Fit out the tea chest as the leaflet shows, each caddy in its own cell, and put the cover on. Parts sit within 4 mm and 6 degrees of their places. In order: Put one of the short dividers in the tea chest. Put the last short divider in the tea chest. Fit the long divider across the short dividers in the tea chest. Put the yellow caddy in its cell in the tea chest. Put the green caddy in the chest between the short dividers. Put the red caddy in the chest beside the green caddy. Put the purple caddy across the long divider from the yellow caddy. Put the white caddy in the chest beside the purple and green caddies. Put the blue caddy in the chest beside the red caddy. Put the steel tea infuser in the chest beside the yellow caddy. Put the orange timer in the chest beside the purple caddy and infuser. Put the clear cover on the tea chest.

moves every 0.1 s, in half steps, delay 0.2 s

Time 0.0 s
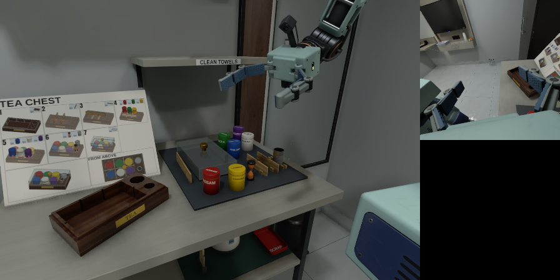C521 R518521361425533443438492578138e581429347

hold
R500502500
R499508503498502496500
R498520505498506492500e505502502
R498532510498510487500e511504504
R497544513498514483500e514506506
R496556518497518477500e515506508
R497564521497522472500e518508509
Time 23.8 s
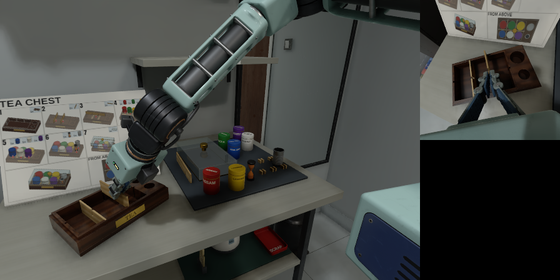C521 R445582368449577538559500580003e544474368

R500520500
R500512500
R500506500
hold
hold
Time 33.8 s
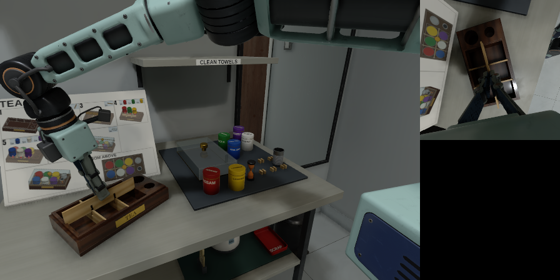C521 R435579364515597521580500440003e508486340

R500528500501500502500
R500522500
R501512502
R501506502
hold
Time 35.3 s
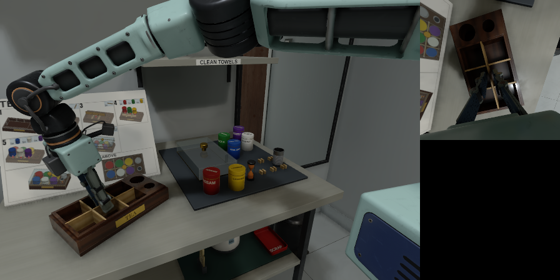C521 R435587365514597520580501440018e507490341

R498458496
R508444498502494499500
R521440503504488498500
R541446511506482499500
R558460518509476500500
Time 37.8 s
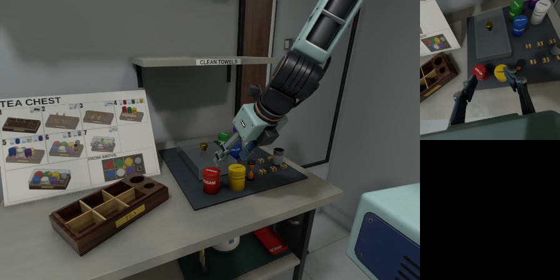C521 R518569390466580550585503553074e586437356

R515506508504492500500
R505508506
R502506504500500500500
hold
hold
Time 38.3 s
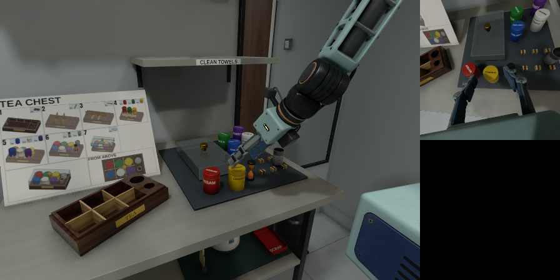C521 R525570393460577549578500563074e598441357

hold
hold
R496514504
R491530509
R487538511
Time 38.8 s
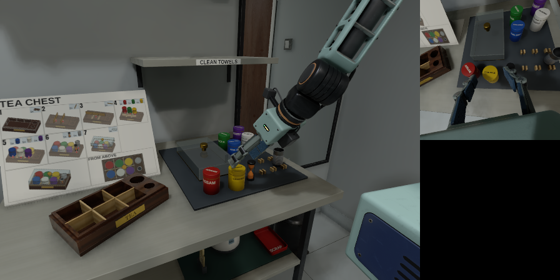C521 R525571393460578549578500563074e598442358

R488538508
R493530508
R496522504
R497514504
R497510504
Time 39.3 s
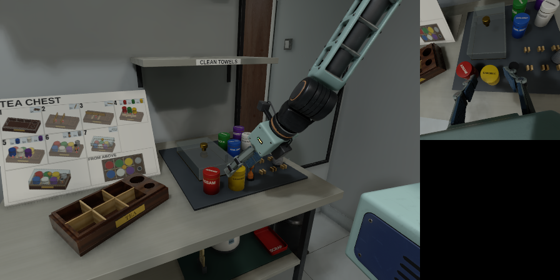C521 R523579395460578549578500563074e596450364

hold
hold
R500500500500500500467
hold
R500500500
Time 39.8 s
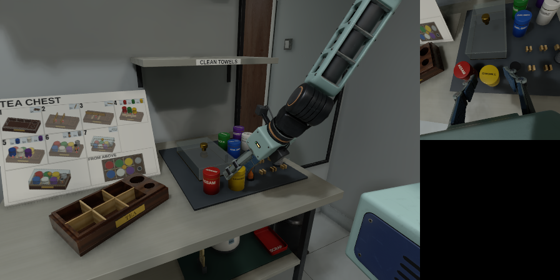C521 R522581396460578549578500563074e596453366

hold
hold
hold
hold
R500500500500500500490
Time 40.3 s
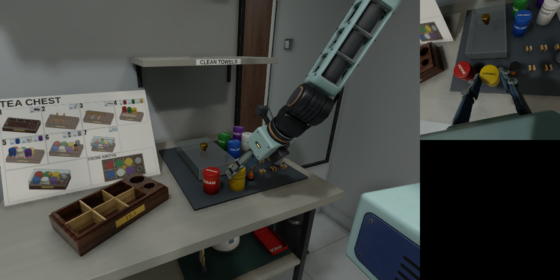C521 R522582396460578549578500563049e596453366

hold
hold
hold
hold
R500480500
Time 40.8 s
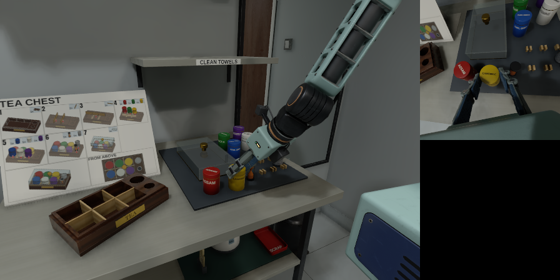C521 R522582396460578549578500563048e596453366

R500458500
R502448499
R499444498
R500444500
R496444500
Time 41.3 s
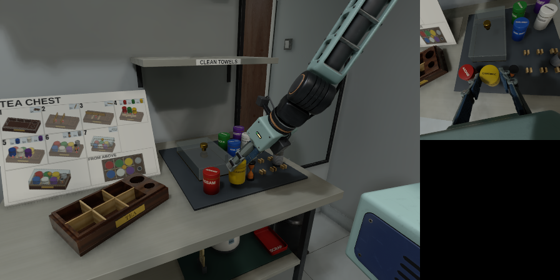C521 R523573396460578549578500563048e596442359

R483452497500498500500
R462458495500496500500
R436472489502494499500
R416484484502490499500
R405494480500488500500
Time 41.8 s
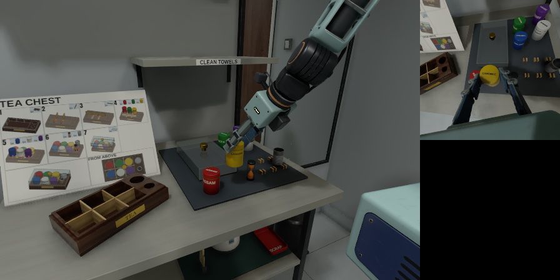C521 R517560395459578548576500565048e589431349

R401498480500488500500
R397498478501488502500e423508503
R397500478501490502500e426508499
R398500479500490500500e428512498
R396500480500488500500e428514494
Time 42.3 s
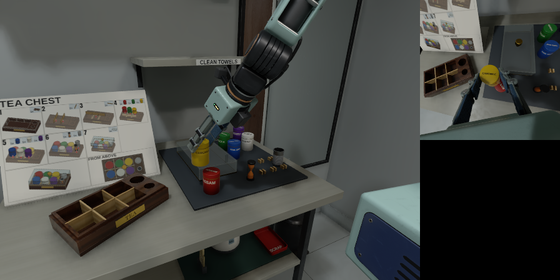C521 R493558390455578544570500572048e573432350

R398498479500488500500e430514490
R397498478501488502500e431516487
R397500478501488502500e429516484
R401500480500488500500e429518479
R408504481500490500500e436520479
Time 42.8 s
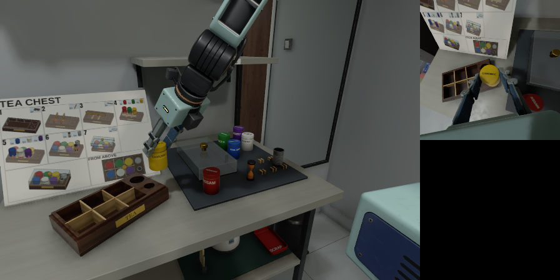C521 R465559385451578539562500579048e553435348

R419508482501490502500
R447522488
R473534496
R491538500500498500500
R498534501
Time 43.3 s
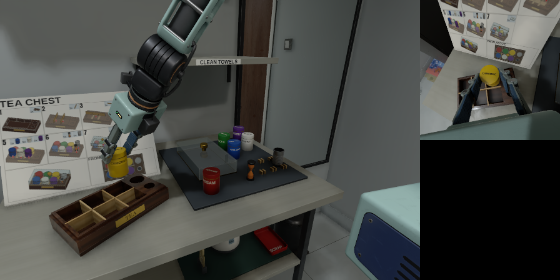C521 R442561380447578534554500584048e536441344

R500524500
R502514499
R502508499
hold
hold
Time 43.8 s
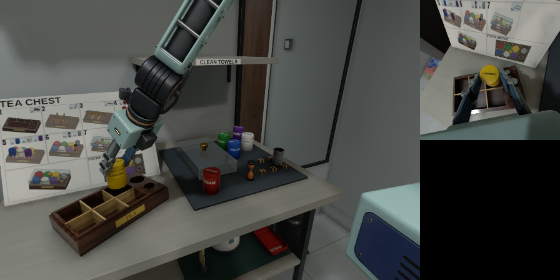C521 R441569380447578534554500584048e535449349

hold
hold
R500508500
R499516498501500502500
R499526498
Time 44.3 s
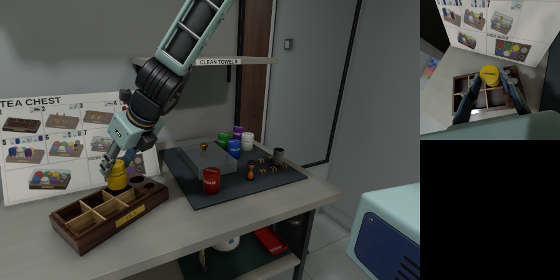C521 R441569380447578534554500584048e535449349

R500532500
R500534500
R500532500
R501526502
R500516500
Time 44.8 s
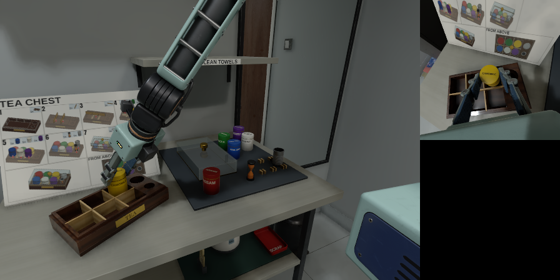C521 R441577379447577534554500584048e534455354

hold
hold
hold
hold
hold
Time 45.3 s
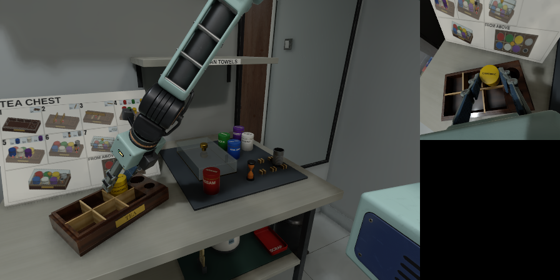C521 R441580380446577534554500584048e534459355

R500502500500500500513
hold
hold
hold
R502496499
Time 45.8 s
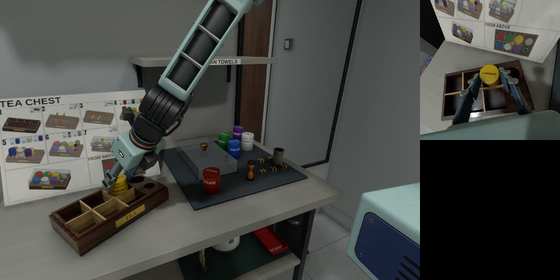C521 R441581379446577534554500584055e534459356

R507478496
R513458496
R522448500500502500500
R531450509500504500500
R544466534500510500500
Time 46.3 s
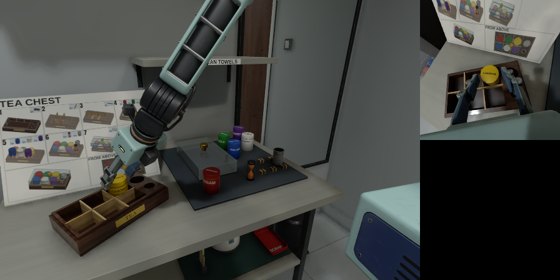C521 R442576379446577534554500584062e536455354

R557484561500516500504
R567496580503520501500
R570500581503520501500
R571502583501520502500
R572500587501522502500
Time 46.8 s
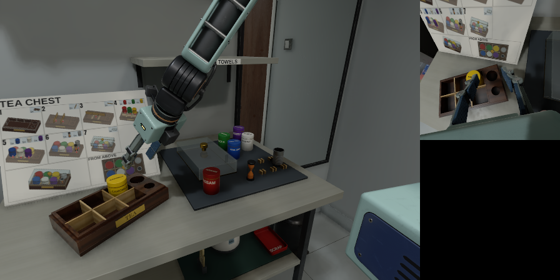C521 R455568391450576541563499578066e546447355

R572500585502522499500
R572500587502522499500
R569500584503520501500e528502511
R572500585503522501500
R572500585501522502500
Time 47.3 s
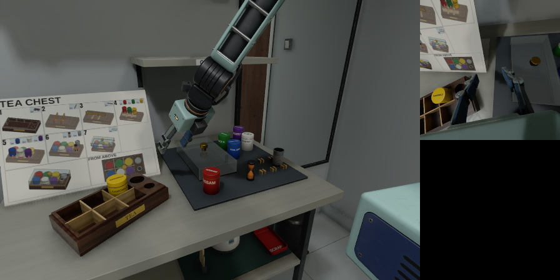C521 R475568413459576551577499564066e556447360

R572500585501522502500
R571500583503520501500
R572498587503522501500
R572500585503522501500
R573500584502522499500
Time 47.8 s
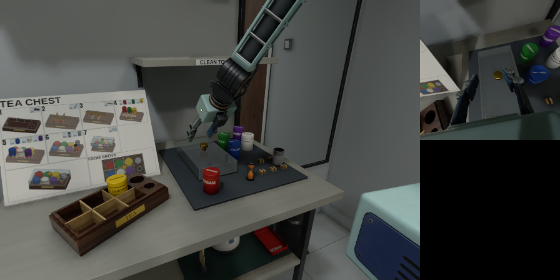C521 R496568439469574560589500546066e564450364

R565500577502518499500
R558498572503518501500
R545504554503514501500
R529506535502508499500
R512506519500504500500
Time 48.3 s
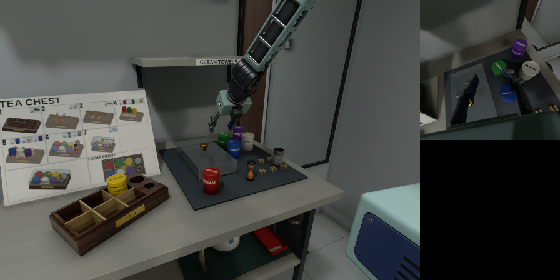C521 R513568458480573565595500530066e565453366

R502508508
hold
R500502500
hold
R500500500
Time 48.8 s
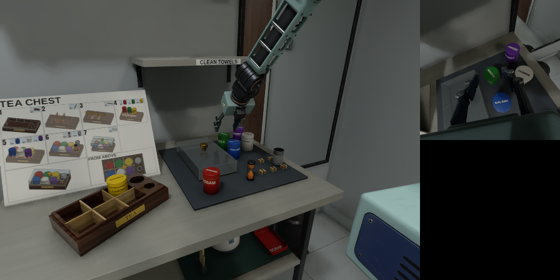C521 R517570463482573566596500526066e564456367

hold
hold
hold
R498516505
R496532511
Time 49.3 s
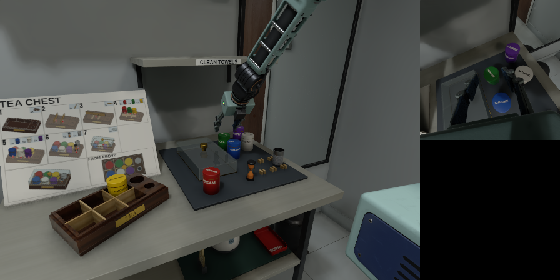C521 R517570463482573566596500526066e564456367

R496540515
R498538514
R498532510
R497522508
R498514505
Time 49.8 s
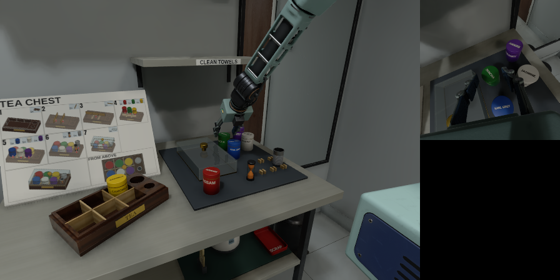C521 R516579467482573566596500526066e564465371

R497510504
hold
hold
R501500502500500500475
hold
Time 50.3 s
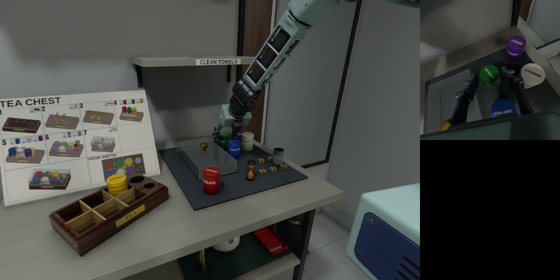C521 R516582468482573566596500526066e563467372

R500500500
hold
hold
hold
hold
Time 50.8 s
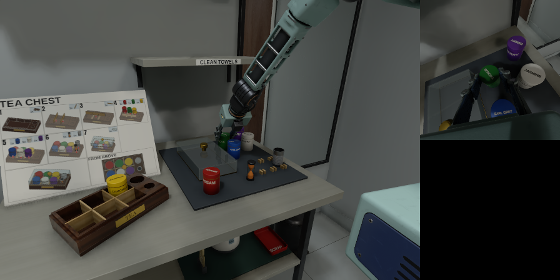C521 R516582468482573566596500526048e563467372

R500500500500500500490
hold
hold
hold
hold
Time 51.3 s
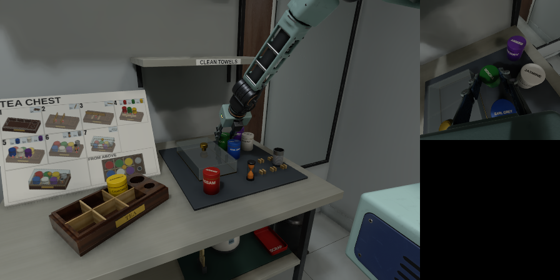C521 R516582468482573566596500526048e563467372

R500478500e491480491
R500454500e484462481
R497438499e478450473
R491440496e469452469
R473442491502502499500e450456462
